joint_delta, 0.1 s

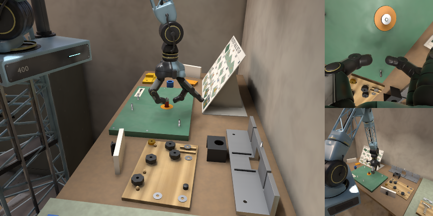R joints -40 39 -1 122 1 19 -7, 472 336 83, -1 -1 -100, 70 71 -2, 28, tips 0 -27 158, 30 122 160, 0 25 160, -30 125 156. Torso joints 586. Base. Camera 943 -490 518, -47 77 -44, 86 52 -1

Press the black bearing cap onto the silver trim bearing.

R559498498502503500481501t500500500i500503497m500500500r500499501 B500500500
